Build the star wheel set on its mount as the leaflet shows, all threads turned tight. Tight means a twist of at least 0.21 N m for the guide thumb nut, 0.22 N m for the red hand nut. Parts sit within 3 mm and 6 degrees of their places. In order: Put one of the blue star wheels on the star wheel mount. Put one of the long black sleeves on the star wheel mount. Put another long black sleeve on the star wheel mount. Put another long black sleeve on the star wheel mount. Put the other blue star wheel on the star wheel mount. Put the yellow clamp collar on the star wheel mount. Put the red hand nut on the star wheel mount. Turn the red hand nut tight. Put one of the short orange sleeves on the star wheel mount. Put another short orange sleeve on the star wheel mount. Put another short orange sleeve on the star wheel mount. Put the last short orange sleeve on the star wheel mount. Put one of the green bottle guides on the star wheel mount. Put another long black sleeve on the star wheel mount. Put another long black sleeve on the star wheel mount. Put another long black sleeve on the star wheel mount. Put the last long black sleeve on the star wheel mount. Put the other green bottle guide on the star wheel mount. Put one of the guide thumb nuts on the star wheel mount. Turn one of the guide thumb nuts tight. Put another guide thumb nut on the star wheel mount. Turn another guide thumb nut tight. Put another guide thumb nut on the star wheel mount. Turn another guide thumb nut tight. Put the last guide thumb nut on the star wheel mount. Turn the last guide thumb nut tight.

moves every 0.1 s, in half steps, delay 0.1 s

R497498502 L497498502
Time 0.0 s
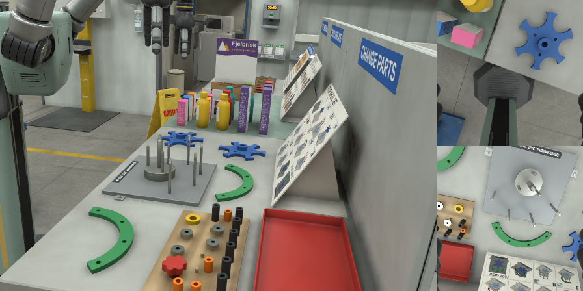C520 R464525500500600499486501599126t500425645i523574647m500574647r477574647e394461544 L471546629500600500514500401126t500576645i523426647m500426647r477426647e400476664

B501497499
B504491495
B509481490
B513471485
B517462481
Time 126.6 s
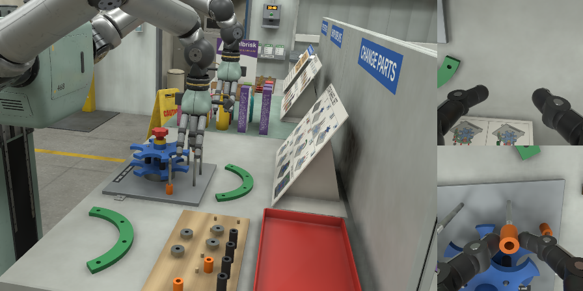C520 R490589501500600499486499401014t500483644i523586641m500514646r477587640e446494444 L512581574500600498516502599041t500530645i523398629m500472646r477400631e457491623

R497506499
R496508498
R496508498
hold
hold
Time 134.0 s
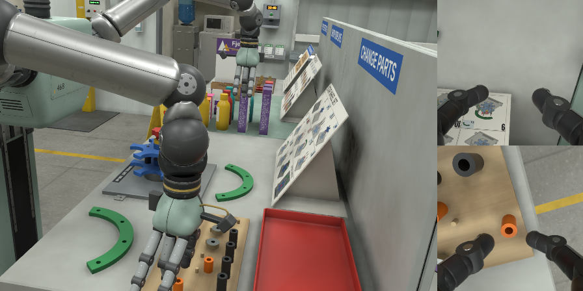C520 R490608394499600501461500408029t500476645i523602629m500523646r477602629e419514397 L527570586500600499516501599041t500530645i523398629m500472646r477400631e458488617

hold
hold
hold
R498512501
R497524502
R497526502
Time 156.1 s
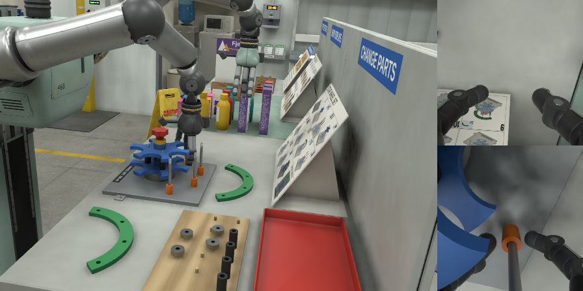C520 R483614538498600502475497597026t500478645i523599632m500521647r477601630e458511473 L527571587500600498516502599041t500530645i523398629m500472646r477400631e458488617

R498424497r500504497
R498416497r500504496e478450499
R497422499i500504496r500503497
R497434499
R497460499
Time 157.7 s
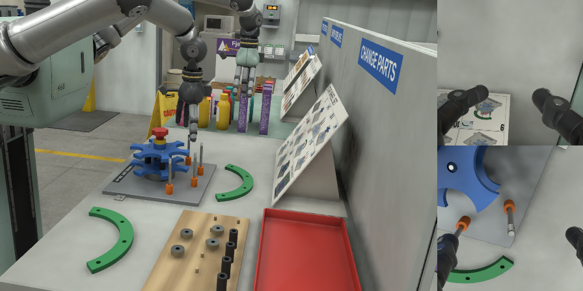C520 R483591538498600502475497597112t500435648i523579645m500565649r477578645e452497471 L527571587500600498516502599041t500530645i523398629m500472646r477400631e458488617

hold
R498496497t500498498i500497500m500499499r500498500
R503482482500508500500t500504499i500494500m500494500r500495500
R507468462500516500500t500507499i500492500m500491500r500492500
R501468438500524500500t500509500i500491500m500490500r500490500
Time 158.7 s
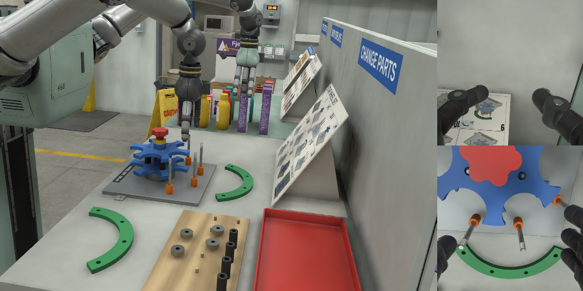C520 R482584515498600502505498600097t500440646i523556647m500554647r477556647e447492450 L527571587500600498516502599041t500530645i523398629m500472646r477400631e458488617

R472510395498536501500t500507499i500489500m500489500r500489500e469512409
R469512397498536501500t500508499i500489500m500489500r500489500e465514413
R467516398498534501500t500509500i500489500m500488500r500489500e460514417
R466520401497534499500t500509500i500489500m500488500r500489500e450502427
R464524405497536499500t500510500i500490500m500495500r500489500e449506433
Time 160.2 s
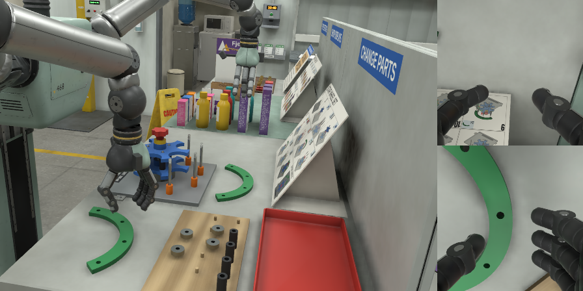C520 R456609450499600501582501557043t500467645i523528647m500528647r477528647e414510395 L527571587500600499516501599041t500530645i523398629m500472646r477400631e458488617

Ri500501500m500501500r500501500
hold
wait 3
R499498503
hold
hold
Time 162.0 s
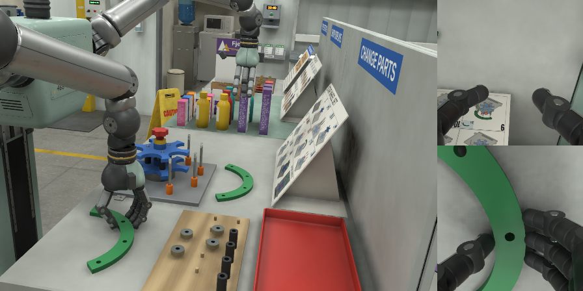C520 R453619449499600500583501555027t500476645i523519647m500520647r477519647e416516394 L527571587500600499516501599041t500530645i523398629m500472646r477400631e458488617

Rt500516495i500495498m500494498r500495498
Rt500515495i500494498m500492498r500494498
R497494499t500515495i500492498m500491498r500492498
R497486499
R498478501m500490497
R499468503500502500500
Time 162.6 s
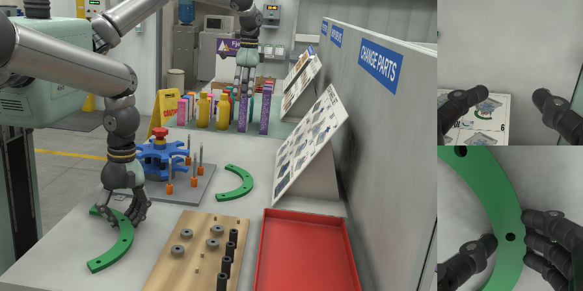C520 R453618449499600500583501555024t500479644i523519646m500520647r477519646e415516394 L527571587500600499516501599041t500530645i523398629m500472646r477400631e458488617

R503450508500506500500
R507434515500508500500
R514422527498510501500
R522418538498510501500e521446534
R531420554498512501500e531438546
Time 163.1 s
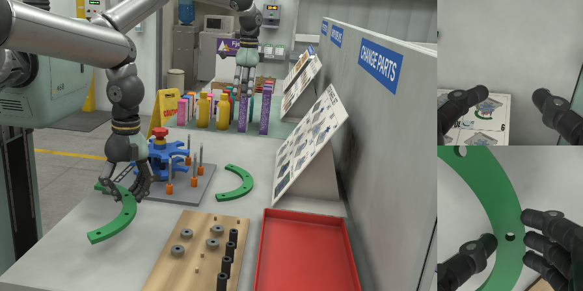C520 R456601453499600500587501550023t500479645i523518646m500520646r477518646e414509396 L527571586500600499516501599041t500530645i523398629m500472646r477400631e458488617

R536426565500512500500e535428563
R538436573500512500500e539434570
R541444573498512501500e544450571
R543452577498512501500e550464573
R546456582500512500500e552472576
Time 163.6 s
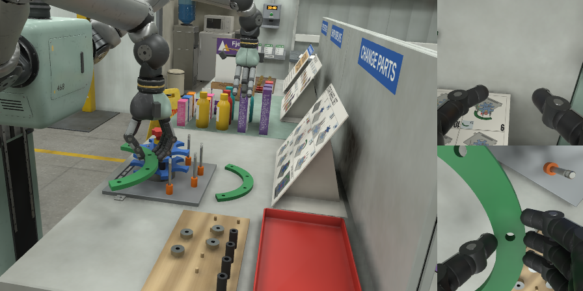C520 R466584472498600499592502539023t500479645i523518646m500520646r477518646e423492412 L527571587500600499516501599041t500530645i523398629m500472646r477400631e458488617

R546466582500512500500e550480577
R548470585500512500500e549484583
R547476586500512500500e548490585
R548482588500512500500e547496591
R549494587500512500500e544504593
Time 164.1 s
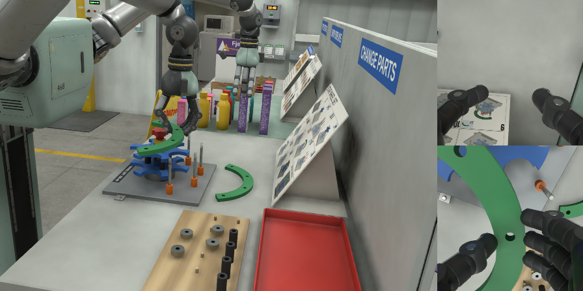C520 R480576495497600499596503529023t500479645i523518646m500520646r477518646e436486434 L527571587500600499516501599041t500530645i523398629m500472646r477400631e458488617

R548502585499512498500e541512592
R544514579499510498500e539520586
R537526567502510499500e535524575
R529538550502508499500
R519542531499506498500
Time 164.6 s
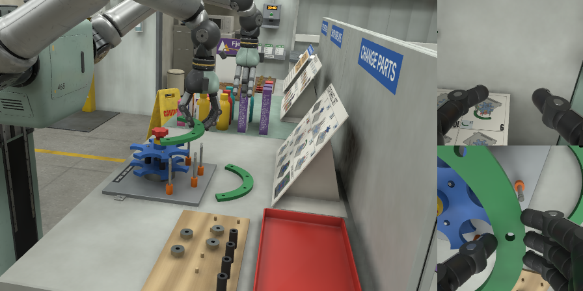C520 R492580517497600499598503519023t500479645i523518646m500520646r477518646e447489458 L527571587500600498516502599041t500530645i523398629m500472646r477400631e458488617

R507542515499506498500
R500534504
R497520499
hold
R497498499
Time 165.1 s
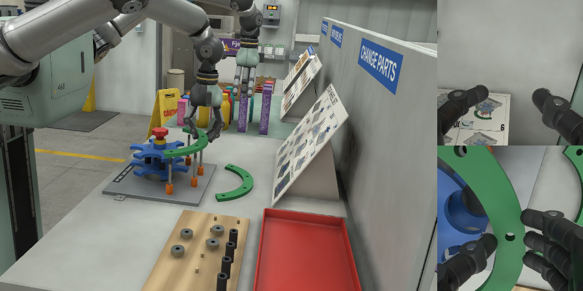C520 R494589520497600498599503515023t500479645i523518646m500520646r477518646e451496463 L527571587500600498516501599041t500530645i523398629m500472646r477400631e458488617

hold
hold
R496506498501502502500
R493512497500502504500
R496512498
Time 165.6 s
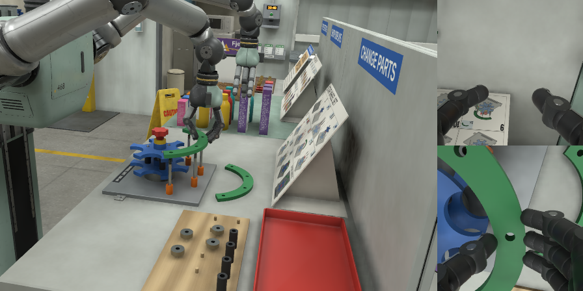C520 R494590520496600499599504515023t500479645i523518646m500520646r477518646e452496463 L527571587500600498516502599041t500530645i523398629m500472646r477400631e458488617

R496508498
R496506498
R496506498
R497506499
R499506498
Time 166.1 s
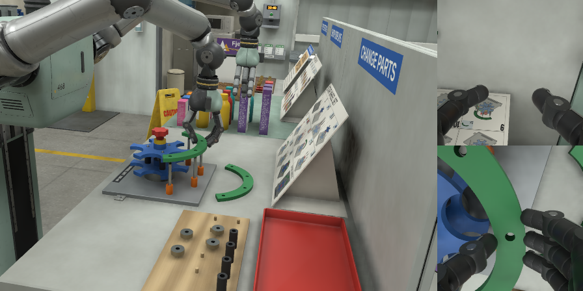C520 R494593520495600499599505515023t500479645i523518646m500520646r477518646e453498463 L527571587500600498516502599041t500530645i523398629m500472646r477400631e458488617

R499504498
hold
R496498498
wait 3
R496498498
R495498496
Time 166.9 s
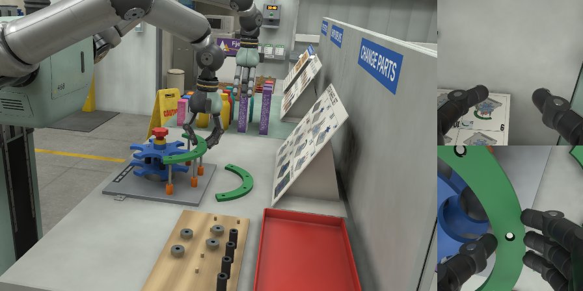C520 R494593520495600499599505515023t500479645i523518646m500520646r477518646e453499463 L527571587500600498516502599041t500530645i523398629m500472646r477400631e458488617

hold
hold
R496508498
R496518498
R498524497
R498528497
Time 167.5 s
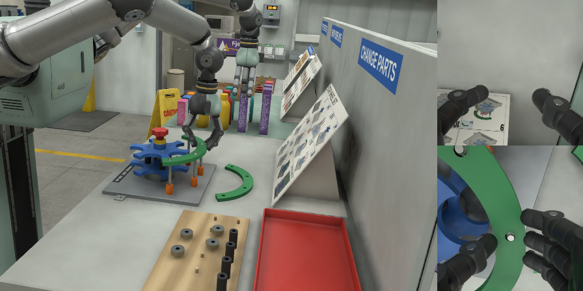C520 R493595520495600499599505515023t500479645i523518646m500520646r477518646e454500463 L527571587500600498516502599041t500530645i523398629m500472646r477400631e458488617

R498538497
R498544497499500503500e510522508
R498546497
R500532500t500511496i500495499m500495499r500496499
R500526500t500493503i500504502m500505502r500505502
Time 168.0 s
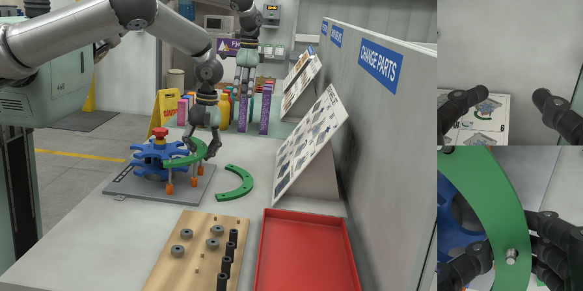C520 R493604520494600498599506514007t500488642i523513644m500512644r477512644e456504463 L527571587500600498516502599041t500530645i523398629m500472646r477400631e458488617

R497522499t500490505m500506503
R499512498t500489505i500505502r500505502
Rt500494502
Rt500499500
Rt500501499
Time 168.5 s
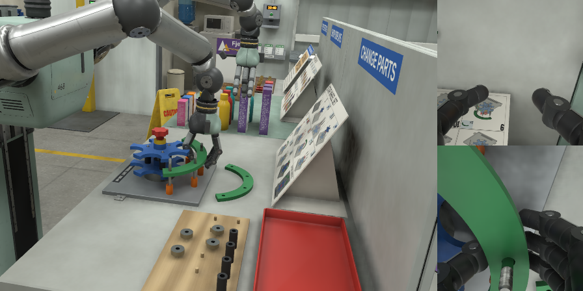C520 R494608520495600498599506514020t500480646i523516646m500517647r477517646e457507464 L527571587500600498516502599041t500530645i523398629m500472646r477400631e458488617

Rt500498499i500504500m500503500r500503500
Rt500494500i500507500m500507500r500507500
Rt500491500i500510500m500510500r500510500
hold
Rr500504500
hold
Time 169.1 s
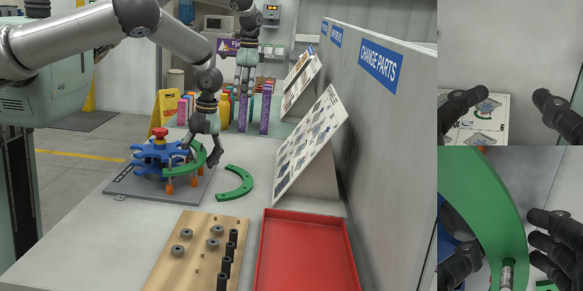C520 R494608520495600498599506514034t500473645i523525647m500526647r477526646e457507464 L527571587500600498516502599041t500530645i523398629m500472646r477400631e458488617

hold
hold
R498494504504494500500
R496488509508488497500
R494482513511486498500
R494476513511486498500
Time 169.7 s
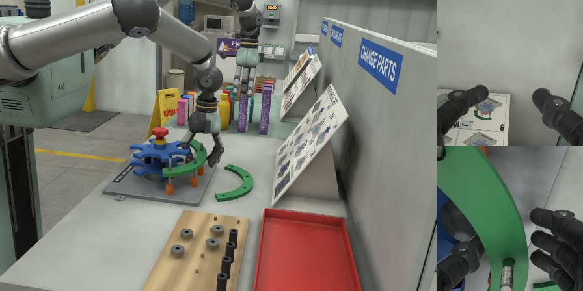C520 R494607521495600501598504519038t500471645i523527647m500527647r477527647e457507462 L527571587500600498516502599041t500530645i523398629m500472646r477400631e458488617

R495472510511488498500
R495474510509488499500
R495480508507492500500
R498486504504494500500
hold
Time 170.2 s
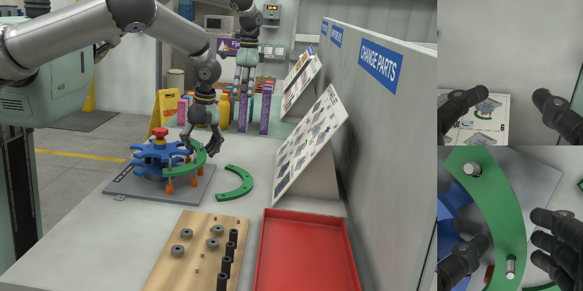C520 R493601525496599509595501530038t500471645i523527647m500527647r477527646e455504458 L527571587500600498516502599041t500530645i523398629m500472646r477400631e458488617

R497496499
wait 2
Rt500502500i500498500m500498500r500498500
Rt500505500i500495500m500494500r500495500
R498498497500502500500t500509500i500491500m500491500r500492500
Rt500505500i500495500m500495500r500495500
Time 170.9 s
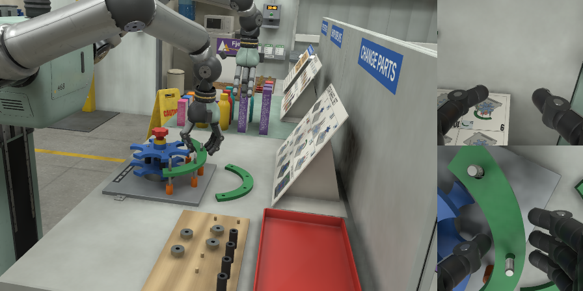C520 R493600525496599510595501531032t500474645i523524647m500524647r477524647e455504458 L527571587500600498516502599041t500530645i523398629m500472646r477400631e458488617

Rt500505500i500495500m500494500r500495500
R497498499t500504498i500498499m500497499r500499499
Rt500513495i500494498m500493497r500495498
Rt500521491i500490497m500489496r500491497
Rt500523490i500489496m500487495r500490496
R497500499496500498500m500487496r500490497
R497502499493500497500
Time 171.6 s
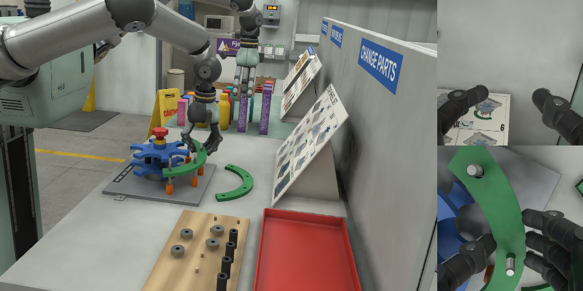C520 R493601525496599509595501530023t500479644i523518646m500520646r477518646e455504458 L527571587500600498516502599041t500530645i523398629m500472646r477400631e458488617

R497502499491500496500
R497502499491500496500
R497502499491500496500
R497502499493500497500
hold
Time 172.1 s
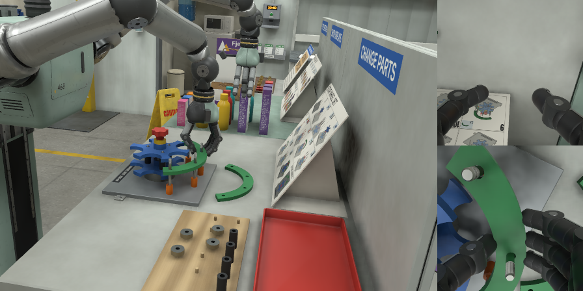C520 R493602525499600501595501530023t500479644i523518646m500520646r477518646e455503463 L527571587500600498516502599041t500530645i523398629m500472646r477400631e458488617

hold
hold
R496502498496500498500
R496508498495500496500
R497514499
R497518499
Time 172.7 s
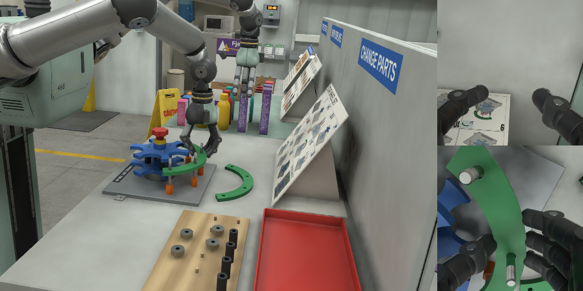C520 R493603525501600499595499530023t500479644i523518646m500520646r477518646e455503465 L527571587500600498516502599041t500530645i523398629m500472646r477400631e458488617

R497520499e505510508
R497520499e505510508
R496520498e505512504
R498518497
R499514498
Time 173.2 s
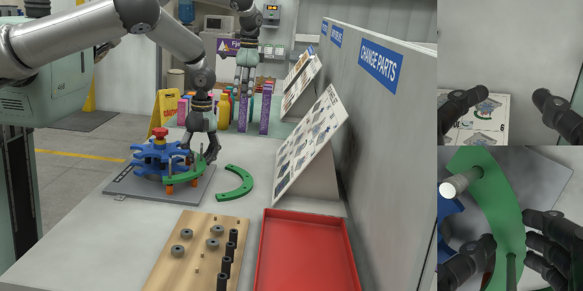C520 R492609525501600499595500530023t500479644i523518646m500520646r477518646e456505466 L527571587500600498516502599041t500530645i523398629m500472646r477400631e458488617

R497508499
R497504499
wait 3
Rt500513495i500494498m500492497r500494498
Rt500502500i500499500m500499500r500499500
Rt500499500i500501500m500501500r500501500
hold
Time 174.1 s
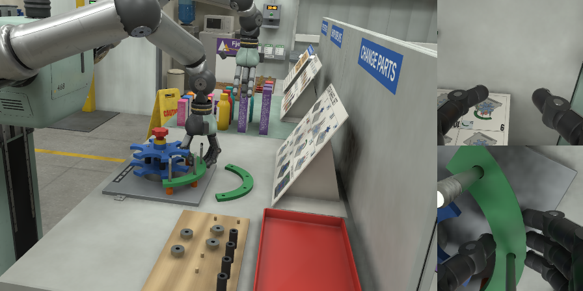C520 R493611525501600499595499530026t500477645i523520646m500521647r477520646e457507466 L527571587500600498516502599041t500530645i523398629m500472646r477400631e458488617

Rt500500499i500501500m500501500r500501500
Rt500499500i500501500m500501500r500501500
Rt500496500i500504500m500504500r500504500
Rt500495500r500504500
Rt500497500i500503500m500503500
Ri500503500m500502500r500503500
Rt500499500
Ri500502500r500502500
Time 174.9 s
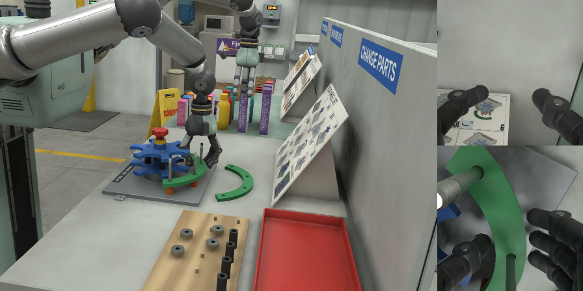C520 R493611525501600499595500530035t500473644i523525646m500526647r477525646e457507467 L527571587500600498516502599041t500530645i523398629m500472646r477400631e458488617

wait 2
R498468497
R498436497
R496414498
R497408495500498500500t500501501i500499501m500498500r500499501e474448500
R504418472500484500500t500499500i500501500m500499499r500501500
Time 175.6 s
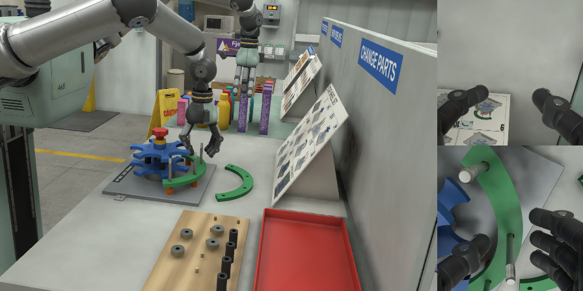C520 R493600525501600499595499530036t500472644i523526646m500526647r477526646e454501465 L527571587500600498516502599041t500530645i523398629m500472646r477400631e458488617

R511438442498466501500t500504499i500498499m500497499r500498499
R516468417499456503500t500501500i500498500m500499500r500498500
R521494402501452502500t500502500i500499500r500499500
R522508395501450502500t500507499i500497500m500497500r500497500e482490445
R522512395498450501500t500513496i500493498m500493498r500493498e482490452
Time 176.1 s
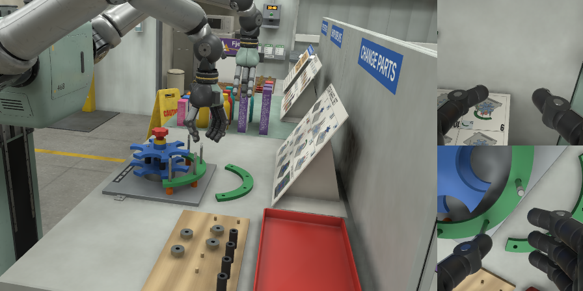C520 R496587509501600499582500558033t500474644i523525646m500524646r477525646e448491454 L527571587500600498516502599041t500530645i523398629m500472646r477400631e458488617

R519516398498450501500t500499500i500501500m500501500r500501500e485498457
R520518400500450500500t500496502i500501501m500501501r500501501e491512451
R520520400501450502500e499530442
R521522397501450502500t500497501e504544439
R523524396500450500500e501542445
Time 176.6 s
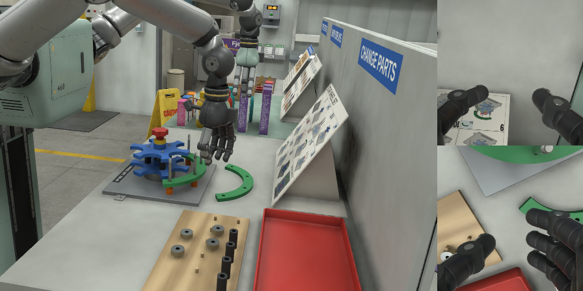C520 R503591481500600500546500589029t500476645i523523647m500523647r477523647e444492439 L527571587500600498516502599041t500530645i523398629m500472646r477400631e458488617

R522526399500450500500e499540453
R520524400499450498500e501540460
R519526401500450500500e500538467
R520524407500452500500e503536475
R518524416500456500500e506532482
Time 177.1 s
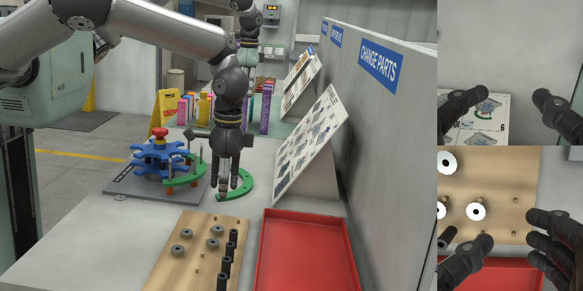C520 R510599453499600501501499600030t500475645i523523647m500523647r477523647e443503425 L527571587500600498516502599041t500530645i523398629m500472646r477400631e458488617

R514522423499462498500e506528487
R512516436499468498500e506526491
R509512450499474498500e510524496
R507510462500480500500
R502506480500488500500
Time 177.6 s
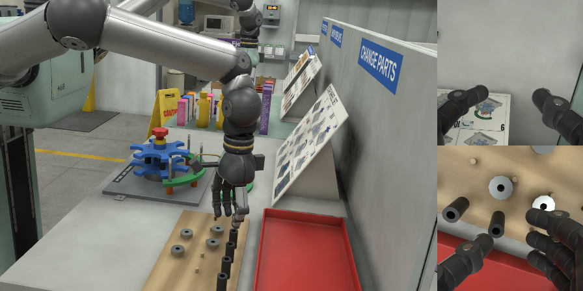C520 R514604434499600501468499595030t500475645i523523647m500523647r477523647e443510420 L527571587500600499516501599041t500530645i523398629m500472646r477400631e458488617

R500500496
hold
hold
hold
hold
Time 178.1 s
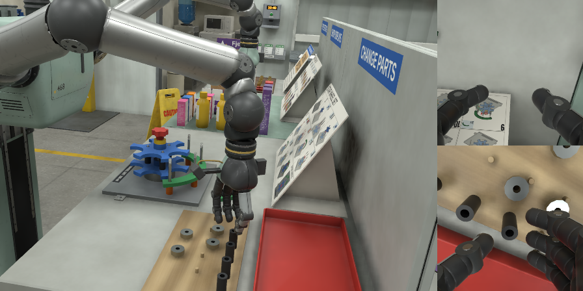C520 R515605431499600501463499593030t500475645i523523647m500523647r477523647e443510421 L527571587500600499516501599041t500530645i523398629m500472646r477400631e458488617

R498498501
R499498503
hold
R497500502
hold
hold
